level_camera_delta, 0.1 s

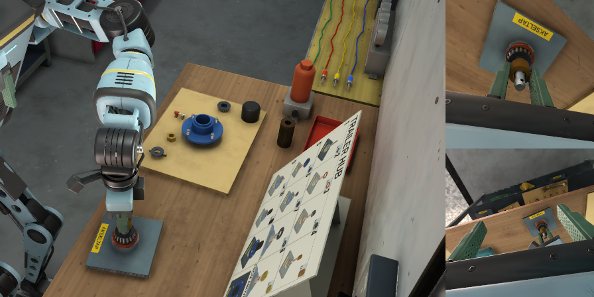R -369 661 719, 0 100 0, 36 0 93, 110. L -141 897 695, 0 100 0, -8 0 100, 29. Base. Camera 992, 5 70 71, 100 -7 0

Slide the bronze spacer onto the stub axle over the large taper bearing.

R500500500 L500512500500500500493 B500500500
